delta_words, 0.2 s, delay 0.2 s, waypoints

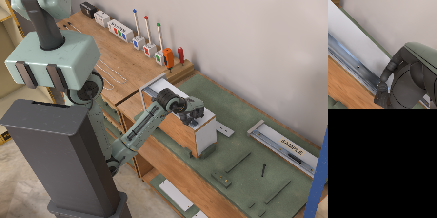R -36 1240 1123, 4 100 -4, 68 0 74, 0, tips 22 45 129, 25 66 131, 8 54 76, -14 51 68. Base. Camera 2252, -9 71 69, 99 13 0

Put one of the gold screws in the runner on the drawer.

R down 2 cw 4t501505497i501495497m500500500r500500500 B500500500
